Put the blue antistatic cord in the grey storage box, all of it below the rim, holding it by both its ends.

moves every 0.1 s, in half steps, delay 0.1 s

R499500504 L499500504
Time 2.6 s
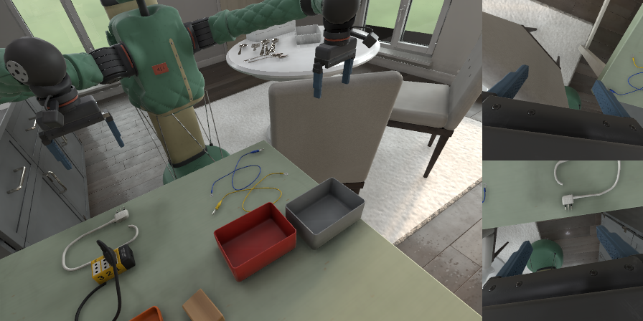C540 R404581368500600499417499444110e292542413 L559584424501600500417501444110e579548554

R503494503 L501496502
R503480501e479504505 L503484501e475472445
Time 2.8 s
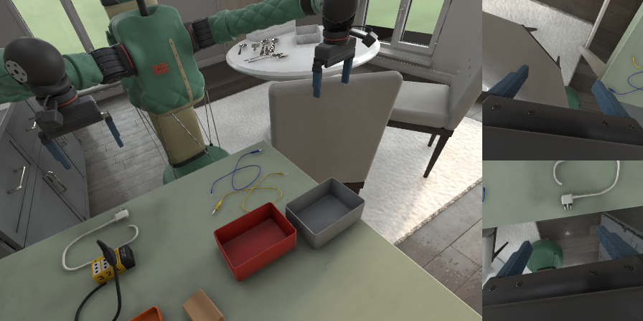C540 R404581368500600499417500444110e292542413 L559584424501600500417501444110e579548554

R503462501e477486506 L501466502e475454445
R501450504e477476506 L501452504e475442445
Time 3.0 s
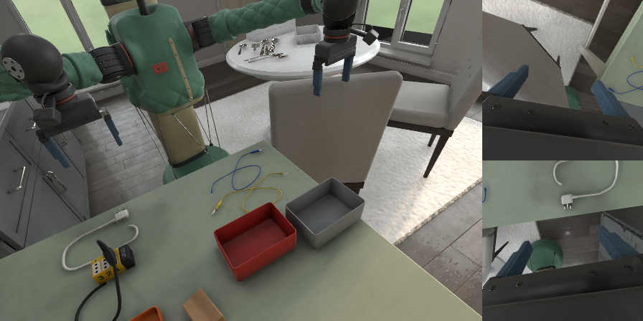C540 R404578368500600499417500444110e292541413 L559582424501600500417501444110e578547554

R502452506e479478505 L501452504e475444445
R503460503e479480505 L503460503e477446444
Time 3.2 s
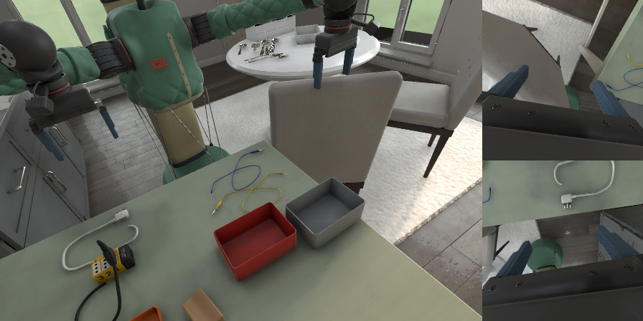C540 R404573368500600499417500444110e292536413 L559576424501600500417501444110e579542554

R505474503e479490505 L503478501e476460443
hold
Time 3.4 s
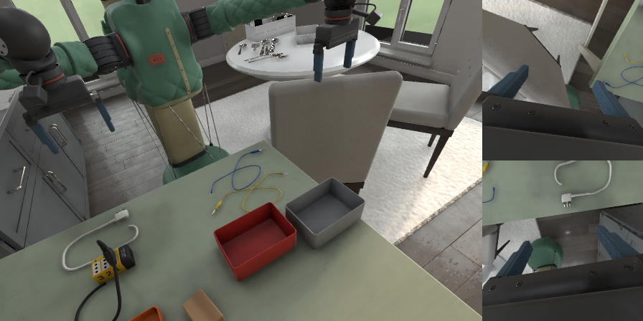C540 R404568368500600499417500444110e292529413 L559572424501600500417501444110e579536554

hold
hold
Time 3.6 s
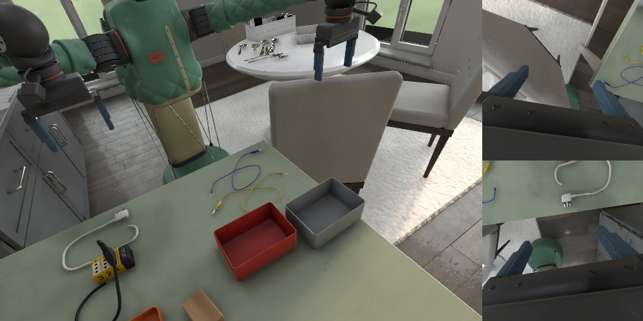C540 R404568368500600499417500444110e292529413 L559572424501600500417501444110e579536554

hold
R501498504
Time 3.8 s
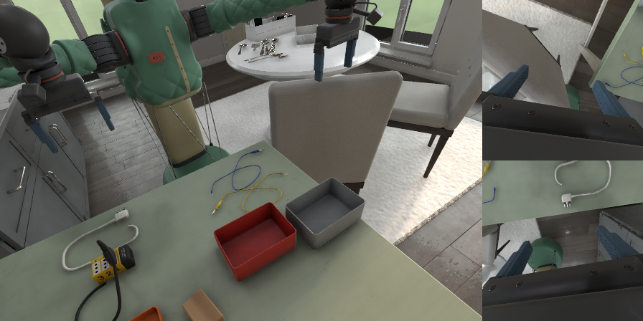C540 R404568368500600499417500444110e292529413 L559572424501600500417501444110e579536554

R508502504500502500496 L494502502500496500496
R521508506500504500500 L481510500500490500500
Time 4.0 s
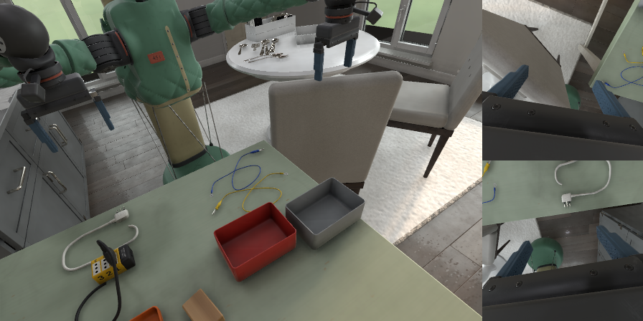C540 R404568368500600499417500444110e292529413 L559572424501600500417501444110e579536554

R546520506500510500486 L456520496498478501483
R575536509500518500500 L425532489499462503500
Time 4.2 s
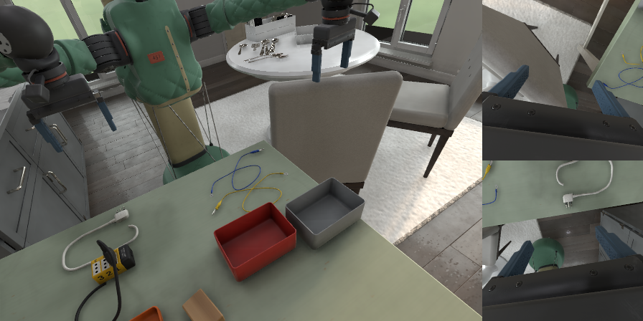C540 R408570368500600499415500447093e295529411 L554574423501600500422501437093e579536553

R597546512500522500487e551514475 L403538486499450503487e462492412
R603548512502524499500e557512475 L394542485499446503500e458490407
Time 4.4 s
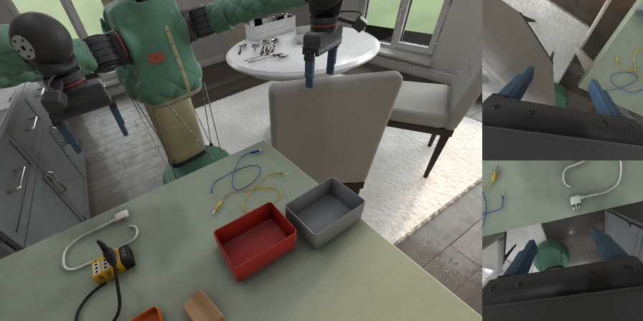C540 R418575369500600499411499454080e303528408 L544578421500600500434500425080e577537550

R606546513502524499487 L390540486499444503487e455494403
R604544514502524499500 L392540488499446504500e451498398
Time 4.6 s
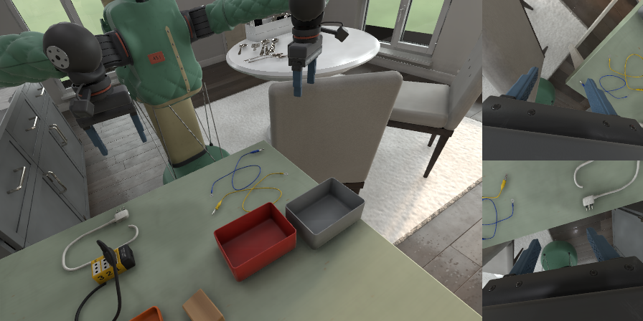C540 R426579370500600500408500460070e308527406 L536581420500600499446499416070e577537548

R604548514500524500487 L392542488499444504487e448500397
R603554512500524500500 L394548485501444504500e443500393
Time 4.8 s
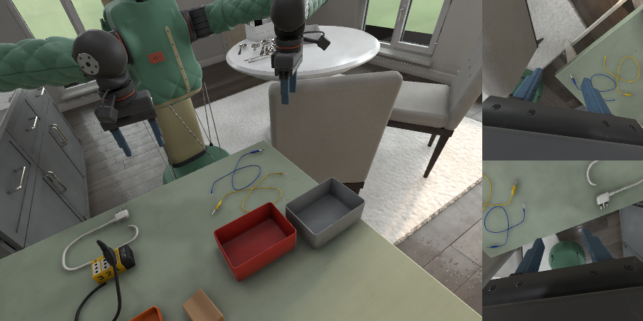C540 R439585371499600501404499471053e322527402 L521586418499600499469499405054e574537541

R597560512499524498489 L403556486501446502489
R584574512501522497500 L414570489501450502500
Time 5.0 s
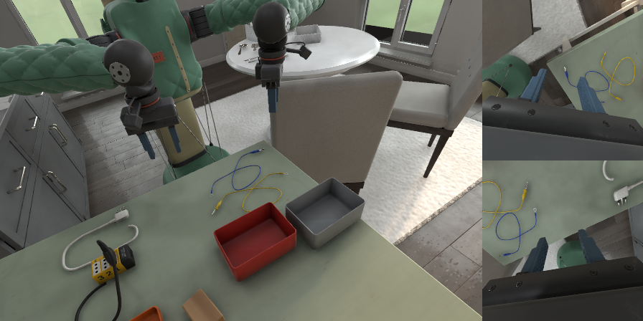C540 R447589372499600501403499477044e327527401 L513590416498600500483499401044e572537538

R568586509502520499493 L427584491499456503493
R549594507500516500500e518554485 L451592493499464503500e453536417
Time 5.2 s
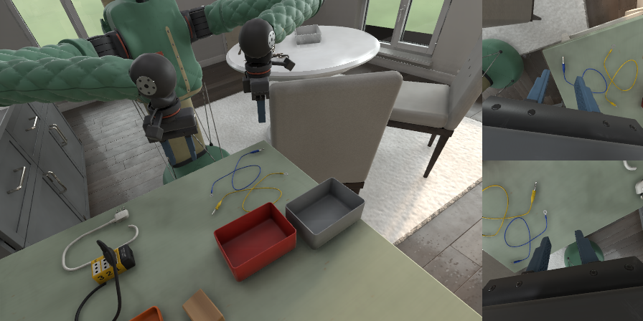C540 R455597373500600502401500485035e335530399 L504598415498600500501500400036e570539533

R536594507500512500496e509554489 L463594498501470502496e454536420
R525580504499508498500e497552491 L477580499501478502500e457534430
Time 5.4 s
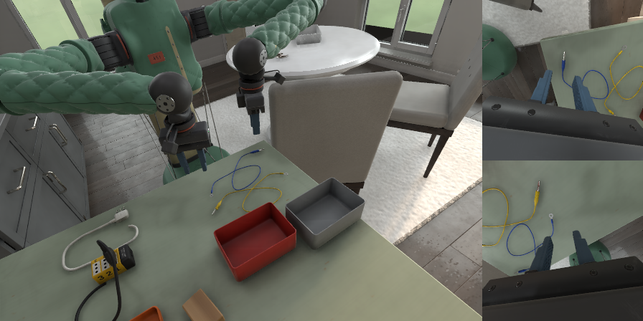C540 R460610374499600502400499491031e343535397 L499609414498600499516500401032e568545529

R518564504499506498500 L481566500499484503500e458532432
R512542504500506500500 L492542501499490503500
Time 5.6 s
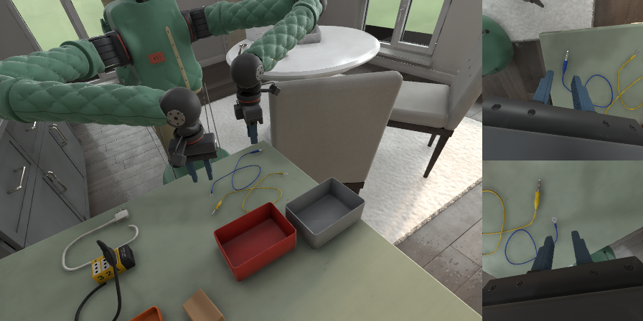C540 R462615374500600502400500493031e344536397 L497615413497600499521500402032e568546527

R508522504 L496522501498494501500
L501510502
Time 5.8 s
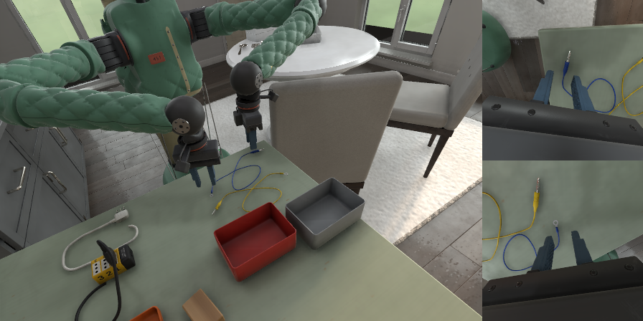C540 R463619374499600502400500495031e345539396 L496619413496600499524500403032e568549527

R501502504
hold
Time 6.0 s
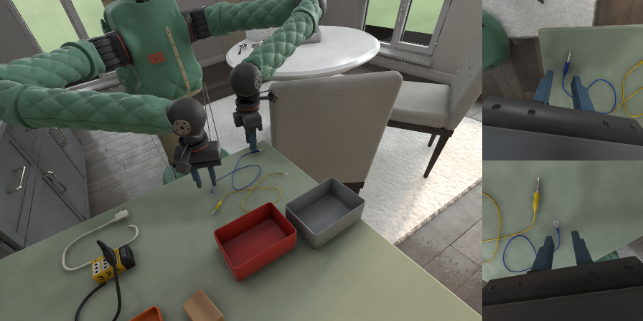C540 R463620374500600502400500495031e346539396 L496620413497600498525499403032e567549527

hold
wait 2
R504500505 L504502505
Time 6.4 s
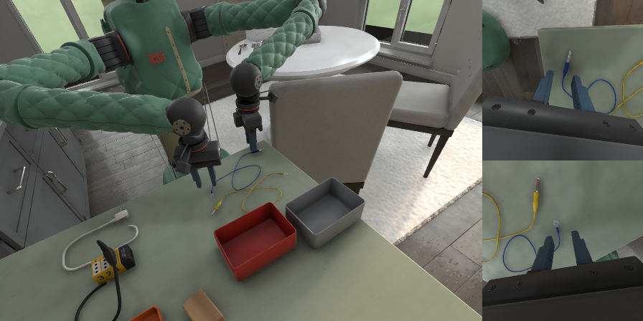C540 R463620374500600502400500495031e346539396 L496620413497600498524499403032e567549527

hold
hold
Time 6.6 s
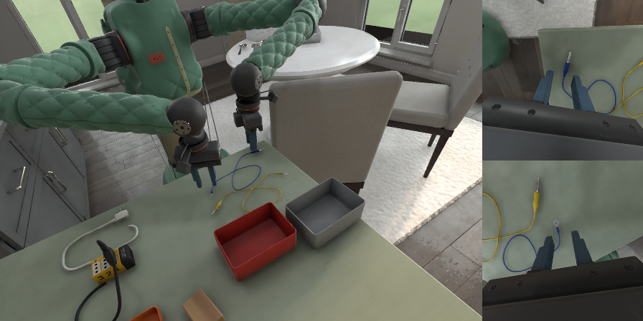C540 R463620374500600502400500495031e346539396 L496620413497600498524499403032e568549527

hold
R503502503 L503504501
R505506503 L504506501
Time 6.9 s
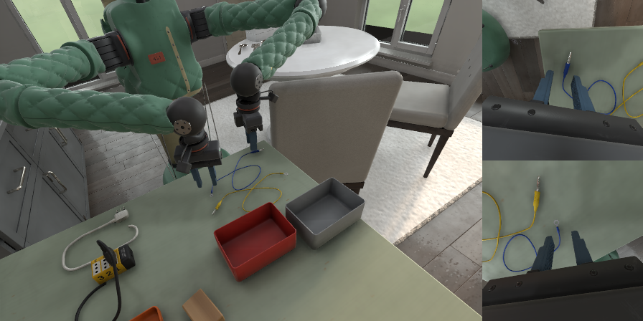C540 R463620374500600502400500495031e346539396 L496620413497600498524499403032e568550527

R507510502500502500500 L509510501501498502500
R506510500 L509512501
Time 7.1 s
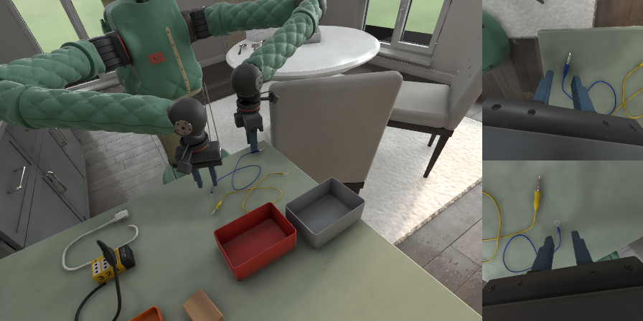C540 R464620374500600502400500495031e346539396 L496620413497600498525499403032e568550527

R506510500 L509512501
R506510500 L506510500502500499500
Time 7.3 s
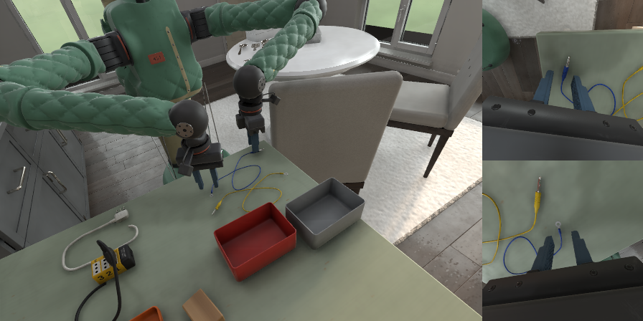C540 R464622374500600502400500496031e347540396 L497622413496600499525500403032e568551527

R507510502500502500500 L508510499
R507510502 L506512500
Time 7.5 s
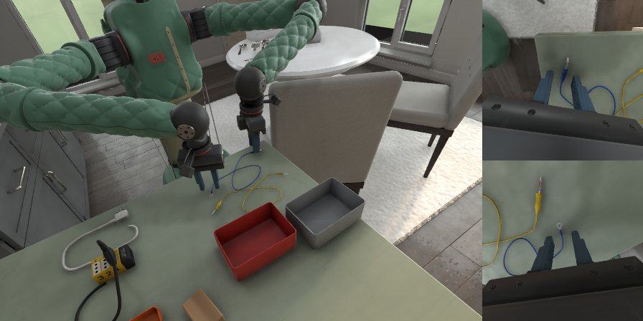C540 R465623374500600502400500496031e347541396 L498623413496600500525501403032e568551527

R505510503 L505512503
R503512501 L503512503
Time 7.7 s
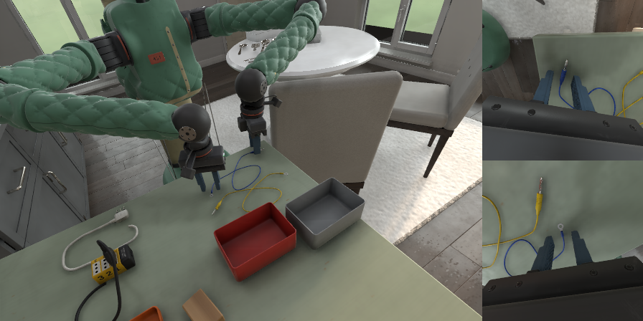C540 R465624374500600502400500497031e348541396 L498624413496600500525501403032e568552527

R501512502 L503512501
R501512502 L503514501
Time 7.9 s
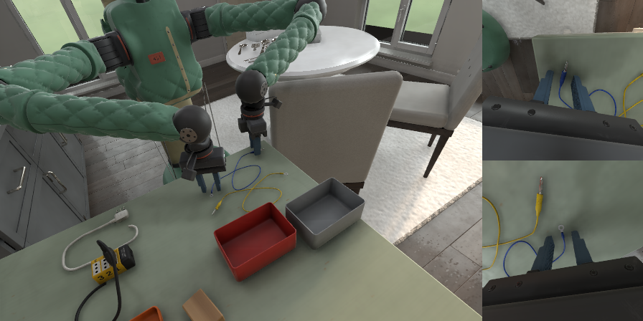C540 R465625373500600502400500497031e348542396 L499625413496600500525501403032e568553526

R501512504 L501514502
R501512504 L501514504
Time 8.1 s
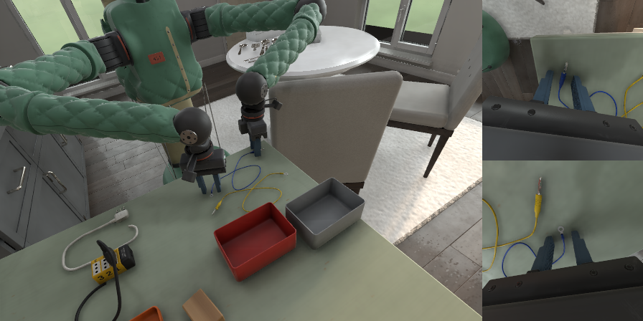C540 R465626373500600502400500497031e348542396 L499626413496600500525501403032e568553526

R499500503 L499500504
R501500504
